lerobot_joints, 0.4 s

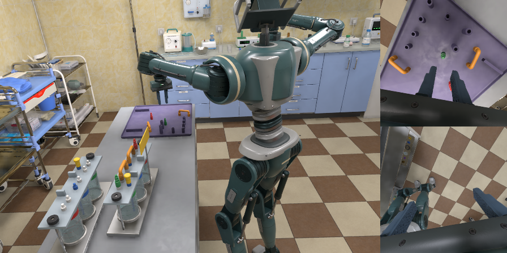R joints 31 106 -7 125 -64 101 -148, 281 -386 340, 0 0 -100, 0 -100 0, 110. L joints 100 26 -115 73 -75 73 25, 558 162 151, 1 0 -100, 32 95 0, 28. Torso joints 482. Base. Camera -671 917 731, 71 -54 -46, -63 -78 -5
{"right_j1.pos": 30.5, "right_j2.pos": 106.1, "right_j3.pos": -6.6, "right_j4.pos": 125.0, "right_j5.pos": -63.9, "right_j6.pos": 101.5, "right_j7.pos": -147.6, "right_grip.pos": 100, "left_j1.pos": 100.1, "left_j2.pos": 25.8, "left_j3.pos": -115.0, "left_j4.pos": 73.4, "left_j5.pos": -74.9, "left_j6.pos": 72.9, "left_j7.pos": 24.9, "left_grip.pos": 26, "t1.pos": 482.2, "forward.pos": 0.0, "left.pos": 0.0, "turn_left.pos": 0.0}

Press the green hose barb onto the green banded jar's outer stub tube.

{"right_j1.pos": 30.8, "right_j2.pos": 106.2, "right_j3.pos": -6.7, "right_j4.pos": 125.0, "right_j5.pos": -63.9, "right_j6.pos": 101.5, "right_j7.pos": -147.6, "right_grip.pos": 100, "left_j1.pos": 93.7, "left_j2.pos": 23.5, "left_j3.pos": -116.3, "left_j4.pos": 69.5, "left_j5.pos": -77.6, "left_j6.pos": 68.3, "left_j7.pos": 24.3, "left_grip.pos": 26, "t1.pos": 482.2, "forward.pos": 0.0, "left.pos": 0.0, "turn_left.pos": 0.0}
